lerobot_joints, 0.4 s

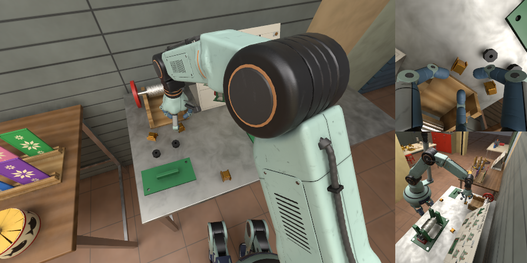R joints -29 29 81 -6 59 -86, 488 266 65, 0 0 -100, -47 88 1, 48, tips 0 -32 133, 28 16 133, -27 16 133. Torso joints 115. Base. Camera 64 207 593, 57 -3 -82, -5 -100 0
{"j1.pos": -28.6, "j2.pos": 29.2, "j3.pos": 81.1, "j4.pos": -6.4, "j5.pos": 59.1, "j6.pos": -86.5, "grip.pos": 34, "thumb_x.pos": 0.0, "thumb_y.pos": -32.2, "thumb_z.pos": 133.1, "index_x.pos": 28.0, "index_y.pos": 16.3, "index_z.pos": 133.0, "middle_x.pos": -27.3, "middle_y.pos": 15.6, "middle_z.pos": 132.7, "t1.pos": 115.1, "forward.pos": 0.0, "left.pos": 0.0, "turn_left.pos": 0.0}

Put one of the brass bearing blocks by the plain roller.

{"j1.pos": -28.3, "j2.pos": 30.7, "j3.pos": 82.2, "j4.pos": -6.5, "j5.pos": 56.5, "j6.pos": -86.4, "grip.pos": 34, "thumb_x.pos": 0.0, "thumb_y.pos": -32.3, "thumb_z.pos": 132.9, "index_x.pos": 28.1, "index_y.pos": 16.4, "index_z.pos": 133.0, "middle_x.pos": -27.3, "middle_y.pos": 15.8, "middle_z.pos": 132.6, "t1.pos": 115.1, "forward.pos": 0.1, "left.pos": 0.1, "turn_left.pos": 0.0}
